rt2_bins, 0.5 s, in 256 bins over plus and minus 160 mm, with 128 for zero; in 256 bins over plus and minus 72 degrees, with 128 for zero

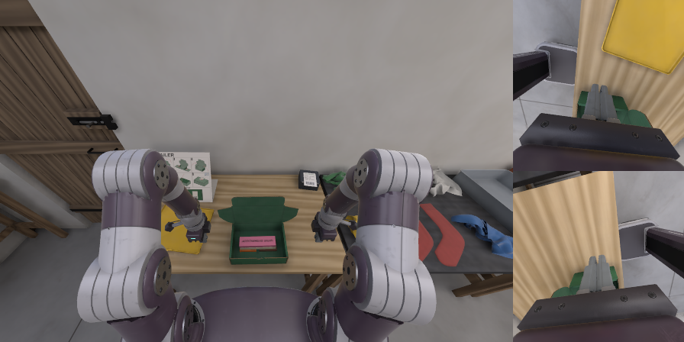R 340 -259 172, -1 -1 -100, -100 3 1, 4. L 346 213 168, 1 -1 -100, 100 0 1, 4. Base. Camera 25 -1 851, 73 -1 -69, -1 -100 0

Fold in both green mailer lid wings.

0 125 130 127 116 78 133 236 123 131 127 134 78 127 236 128 128 128
